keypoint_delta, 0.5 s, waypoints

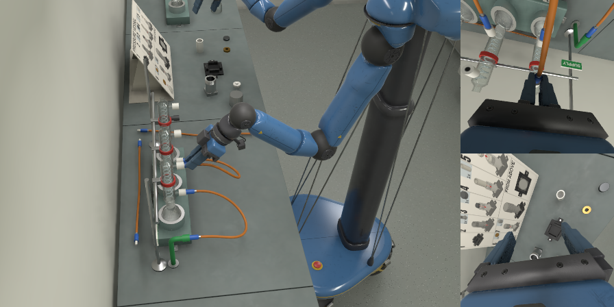R -97 1127 2046, -38 92 6, 72 26 64, 94. L -103 1102 1091, -67 74 -9, 13 0 -99, 13. Base. Camera 2213, 1 70 72, 100 -1 0

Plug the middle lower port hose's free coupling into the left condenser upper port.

R493503499501501500502500500 L500499500499500513503500487 B502500498
